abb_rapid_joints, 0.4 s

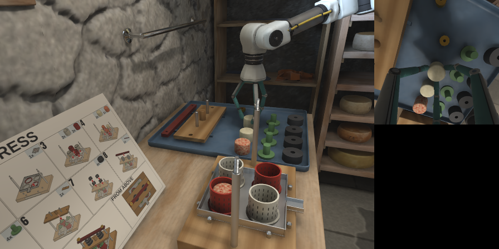R joints 86 73 -102 112 82 -75 -129, 494 -417 59, 0 1 -100, -98 19 0, 45, tips 0 -30 199, 25 14 199, -25 14 199. Torso joints 381. Base. Camera 432 450 453, 31 -85 -43, -95 -31 -6
MoveAbsJ [85.8,73.0,-101.7,112.4,81.9,-74.9,-128.6], vmax, fine, tool0;
g_MoveTo 45.5;
Set_thumb [0.0,-29.6,198.8];
Set_index [25.2,14.4,199.3];
Set_middle [-25.0,14.3,199.1];
Set_torso [381.1];
Set_base [0.0,0.0,0.0];

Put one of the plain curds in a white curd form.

MoveAbsJ [95.7,68.1,-101.1,118.0,88.0,-82.7,-123.5], vmax, fine, tool0;
g_MoveTo 30.6;
Set_thumb [0.0,-24.7,197.8];
Set_index [18.0,10.0,197.3];
Set_middle [-17.6,10.8,197.1];
Set_torso [375.8];
Set_base [0.1,0.0,0.0];
